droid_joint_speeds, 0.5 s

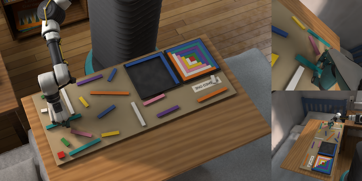R joints 2 63 66 71 -43 -10, 396 -684 15, 0 0 -100, 97 -25 0, 4, tips 18 32 107, 18 59 108, 7 44 66, -10 40 59, -21 40 54. Torso joints 347. Base. Camera 1130 -969 1563, -37 35 -86, 64 77 4

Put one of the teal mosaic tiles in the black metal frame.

[-0.38, 0.34, 0.39, 0.33, 0.15, 0.06, 1.00, 0.000, 0.000, 0.000, 0.000, 0.000, 0.000, 0.000, 0.002, -0.004, -0.002, 0.002, -0.002, -0.001, 0.002, -0.002, 0.000, 0.000, 0.000, 0.000]
